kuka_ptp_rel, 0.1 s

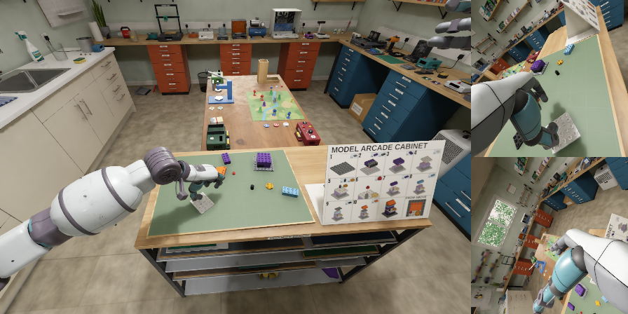R joints 26 60 38 136 -111 83 -55, 519 -417 618, 72 69 -12, 61 -70 -38, 119, tips 21 -14 152, 30 130 154, 6 130 155. L joints 52 46 -57 117 52 -60 4, 586 68 69, 6 1 -100, -58 82 -3, 36, tips 23 -19 141, 23 -97 142, 8 -54 93. Torso joints 546. Camera 140 -6 670, 73 -5 -69, -7 -100 0

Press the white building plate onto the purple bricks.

L: PTP_REL {A1 -0.46, A2 0.57, A3 0.05, A4 0.03, A5 0.32, A6 0.08, A7 0.22}
L: GRIP(35.9)
